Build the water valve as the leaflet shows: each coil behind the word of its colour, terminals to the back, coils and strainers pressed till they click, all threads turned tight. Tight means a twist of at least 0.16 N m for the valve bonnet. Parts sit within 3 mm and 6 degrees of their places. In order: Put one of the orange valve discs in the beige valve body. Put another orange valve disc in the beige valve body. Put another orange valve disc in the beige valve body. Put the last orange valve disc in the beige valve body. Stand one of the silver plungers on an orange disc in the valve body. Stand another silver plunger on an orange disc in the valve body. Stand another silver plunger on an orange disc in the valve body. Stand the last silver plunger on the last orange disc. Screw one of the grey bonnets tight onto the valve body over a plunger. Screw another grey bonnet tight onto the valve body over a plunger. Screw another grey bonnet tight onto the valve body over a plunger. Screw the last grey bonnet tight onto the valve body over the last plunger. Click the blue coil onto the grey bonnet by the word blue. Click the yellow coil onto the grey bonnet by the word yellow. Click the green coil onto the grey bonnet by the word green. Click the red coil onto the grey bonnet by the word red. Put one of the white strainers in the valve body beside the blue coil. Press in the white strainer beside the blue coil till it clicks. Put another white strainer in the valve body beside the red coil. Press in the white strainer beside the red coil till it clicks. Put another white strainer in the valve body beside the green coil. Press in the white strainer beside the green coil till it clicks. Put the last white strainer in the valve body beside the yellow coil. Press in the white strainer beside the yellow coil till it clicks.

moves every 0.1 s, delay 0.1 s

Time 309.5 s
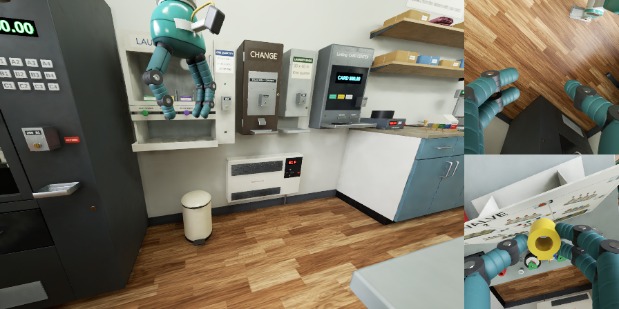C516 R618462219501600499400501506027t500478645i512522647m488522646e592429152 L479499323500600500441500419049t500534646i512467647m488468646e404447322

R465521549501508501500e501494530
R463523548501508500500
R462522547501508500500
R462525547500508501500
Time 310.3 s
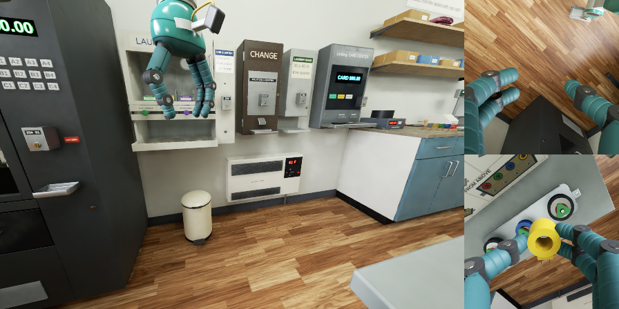C516 R585482260500600499405500530027t500478645i512522647m488522646e591426184 L479499323500600500441500419049t500534646i512467647m488468646e404447323

R452518537501508500500e484499541
R449518535500507501500e481500541
R447516534501507501500e477500541
R447515532501508500500e474500539
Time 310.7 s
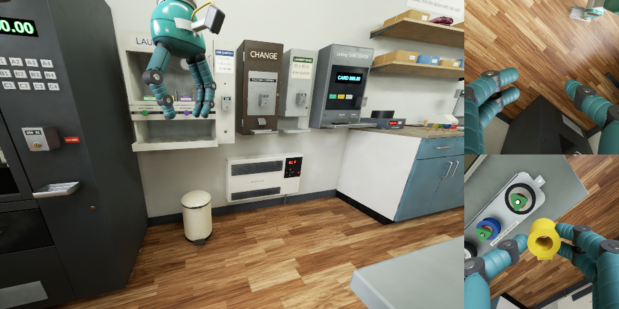C516 R567489275500600499408500540027t500478645i512522647m488522646e584426203 L479499323500600500441500419049t500534646i512467647m488468646e404447323

R450515530501508500500e473503538
R457514526500508500500e474504533
R466509520501508500500t500508497i500494498m500495499e478503525
R476507514501506501500e484503517
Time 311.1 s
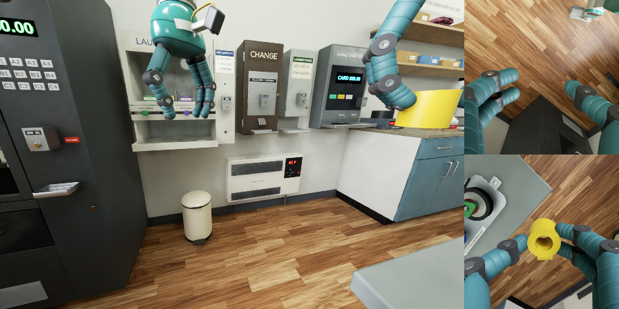C516 R544496289501600499414501552027t500478645i512522647m488522646e572427219 L479499323500600500441500419049t500534646i512467647m488468646e404447322

R485504509501505501500
R493501504
R498501501
hold
